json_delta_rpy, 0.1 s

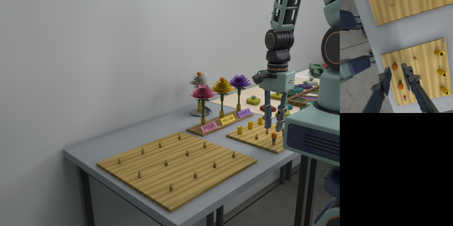R 292 -123 76, 0 0 -100, 100 0 0, 30. Base. Camera -254 817 475, 71 -62 -32, -67 -75 -4

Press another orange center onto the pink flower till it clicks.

{"arm": {"position": {"x": -0.7, "y": 0.7, "z": -0.6}}}
